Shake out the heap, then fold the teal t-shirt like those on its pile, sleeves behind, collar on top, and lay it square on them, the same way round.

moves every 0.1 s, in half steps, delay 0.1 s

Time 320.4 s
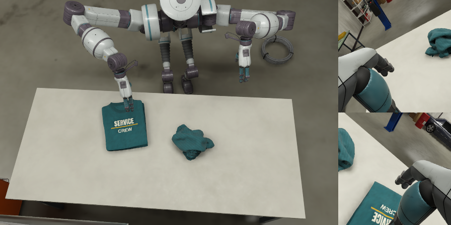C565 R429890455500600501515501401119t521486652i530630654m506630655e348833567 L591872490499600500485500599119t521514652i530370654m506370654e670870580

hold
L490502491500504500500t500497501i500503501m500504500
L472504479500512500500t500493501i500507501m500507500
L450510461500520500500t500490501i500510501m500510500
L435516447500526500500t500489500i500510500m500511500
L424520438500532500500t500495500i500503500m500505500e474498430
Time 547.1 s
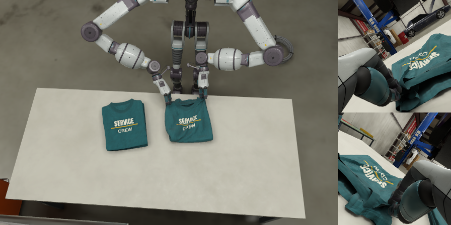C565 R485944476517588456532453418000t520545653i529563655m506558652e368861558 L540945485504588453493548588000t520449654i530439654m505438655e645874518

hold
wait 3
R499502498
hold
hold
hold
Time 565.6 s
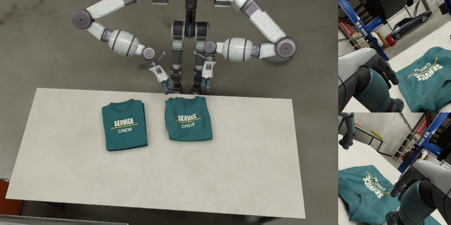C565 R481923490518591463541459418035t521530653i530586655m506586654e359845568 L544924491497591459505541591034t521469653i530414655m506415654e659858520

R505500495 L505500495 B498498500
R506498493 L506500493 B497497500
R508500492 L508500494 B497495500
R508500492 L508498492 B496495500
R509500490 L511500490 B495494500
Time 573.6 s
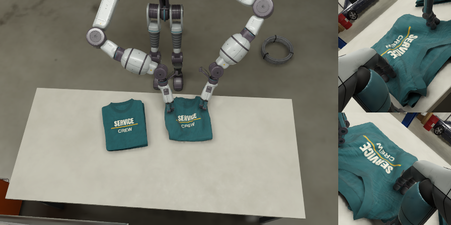C565 R485950476500600500520500402081t521508653i530609655m505609654e377861544 L545950479500600500532500595081t521493653i530392655m505392654e624827566

hold
hold
hold
R500502500m501500500
L500502500
R500504500
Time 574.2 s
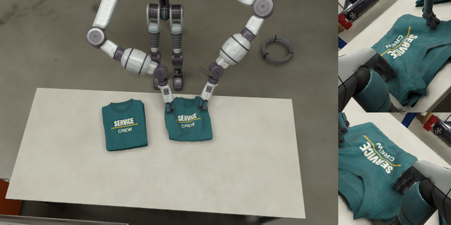C565 R485950476500600500520500402081t521507653i530609655m506609654e377861544 L545950479500600500532500595081t521493653i530392655m505392654e624827566

hold
R500504498 L500502498
Rm500499500 L500504500
R500502500 L500504500
R500502500
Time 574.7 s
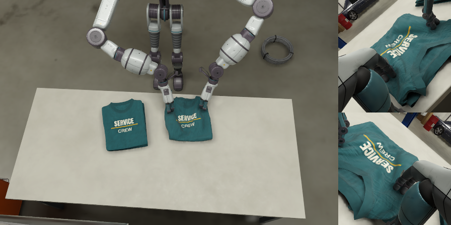C565 R485951476500600500520500402081t521507653i530609655m506609654e378862544 L545951479500600500532500595081t521493653i530392655m505392654e624827566

Rm499500500 L500502500
L500502500
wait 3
R500502500 Li500500499
R500504500 L500502500m501500500
L500504500
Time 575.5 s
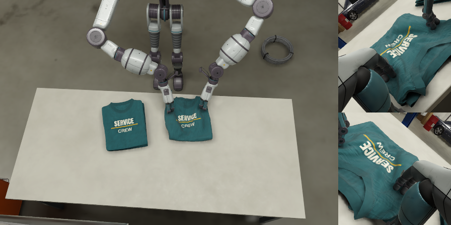C565 R485951476500600500520500402081t521507653i530609655m505608654e378862545 L545951479500600500532501595081t521493653i530392655m505392654e624828566

R500504500 L500504500
R500504500 L500504500
Rm501500500 Li500500501
R500504500
hold
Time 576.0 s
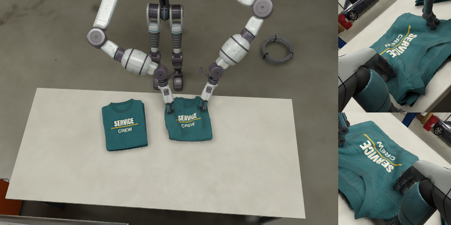C565 R485952476500600500520500402081t521507653i530609655m506609654e378862545 L545952479500600500532501595081t521493653i530391654m506391654e624828565

Ri500499500
Li499501500m499500500
L500504500
hold
Li500501500
hold
Rm499500500
Lm501500500
L502502499502500499500
R499500504 L502500500i501501500
